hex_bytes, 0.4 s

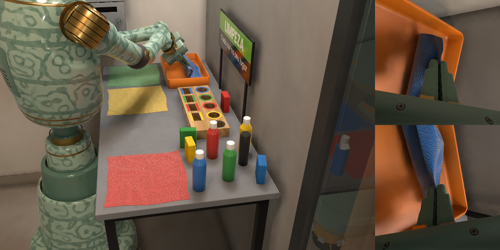R -6 673 1652, 55 74 39, 76 -63 14, 2. L -31 679 1814, 48 71 51, 77 -62 14, 2. Base. Camera 763, 0 52 85, 100 0 0

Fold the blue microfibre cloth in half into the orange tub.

8007EA7F980B807809FB98047F58018147FB808FFF800800800
